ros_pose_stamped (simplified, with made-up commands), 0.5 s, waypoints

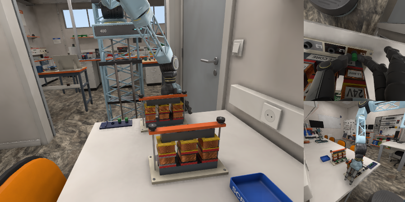R 395 310 45, 11 4 -99, -19 98 2, 11, tips 0 -18 174, 30 94 176, 0 16 177, -30 95 176. Camera 1230 134 430, -94 7 -34, 9 99 -6
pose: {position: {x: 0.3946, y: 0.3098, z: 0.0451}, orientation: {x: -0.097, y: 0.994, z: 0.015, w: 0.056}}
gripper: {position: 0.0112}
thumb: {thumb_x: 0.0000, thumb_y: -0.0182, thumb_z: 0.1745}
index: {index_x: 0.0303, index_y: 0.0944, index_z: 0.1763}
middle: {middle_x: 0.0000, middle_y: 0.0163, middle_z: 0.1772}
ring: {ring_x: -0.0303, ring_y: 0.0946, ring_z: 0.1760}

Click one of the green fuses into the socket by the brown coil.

pose: {position: {x: 0.3950, y: 0.3091, z: 0.0280}, orientation: {x: -0.097, y: 0.994, z: 0.014, w: 0.056}}
gripper: {position: 0.0000}
thumb: {thumb_x: 0.0000, thumb_y: 0.0110, thumb_z: 0.1601}
index: {index_x: 0.0303, index_y: 0.0940, index_z: 0.1765}
middle: {middle_x: 0.0000, middle_y: -0.0279, middle_z: 0.1513}
ring: {ring_x: -0.0303, ring_y: 0.0945, ring_z: 0.1761}
